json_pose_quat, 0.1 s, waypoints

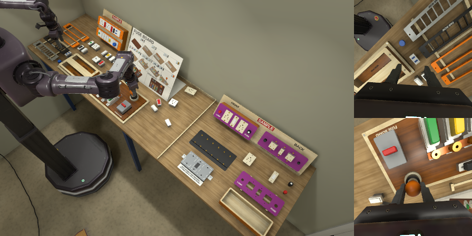R 480 -297 81, 0 1 -100, 27 96 1, 37. L 420 343 132, 0 0 -100, 70 71 0, 58. Base. Camera -47 -1122 1270, 40 35 -85, 66 -75 0
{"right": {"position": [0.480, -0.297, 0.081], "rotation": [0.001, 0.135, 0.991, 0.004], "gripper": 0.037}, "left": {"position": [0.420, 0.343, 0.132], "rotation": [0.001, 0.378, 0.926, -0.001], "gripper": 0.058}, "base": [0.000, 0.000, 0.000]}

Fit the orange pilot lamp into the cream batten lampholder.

{"right": {"rotation": [0.000, 0.130, 0.992, 0.002], "gripper": 0.047}, "left": {"rotation": [-0.003, 0.378, 0.926, -0.001]}}
